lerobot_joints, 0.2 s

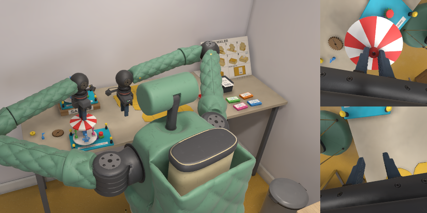R joints 109 41 -103 129 -80 81 2, 567 -82 152, 0 0 -100, 99 -11 0, 40. L joints 92 47 -82 125 96 -97 -3, 608 139 172, 0 0 -100, -99 -15 0, 21. Torso joints 537. Camera -625 568 1155, 65 -49 -58, -56 -83 6
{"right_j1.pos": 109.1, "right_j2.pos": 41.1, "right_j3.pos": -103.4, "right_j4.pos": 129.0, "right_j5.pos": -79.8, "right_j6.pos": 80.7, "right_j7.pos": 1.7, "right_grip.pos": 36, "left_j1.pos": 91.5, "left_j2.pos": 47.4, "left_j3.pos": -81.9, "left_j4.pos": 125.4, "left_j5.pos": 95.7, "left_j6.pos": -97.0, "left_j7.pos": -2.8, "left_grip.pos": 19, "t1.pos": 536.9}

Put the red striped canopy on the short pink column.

{"right_j1.pos": 109.1, "right_j2.pos": 41.1, "right_j3.pos": -103.4, "right_j4.pos": 129.0, "right_j5.pos": -79.8, "right_j6.pos": 80.7, "right_j7.pos": 1.7, "right_grip.pos": 36, "left_j1.pos": 91.2, "left_j2.pos": 47.3, "left_j3.pos": -82.1, "left_j4.pos": 125.5, "left_j5.pos": 95.3, "left_j6.pos": -96.8, "left_j7.pos": -2.7, "left_grip.pos": 0, "t1.pos": 536.9}
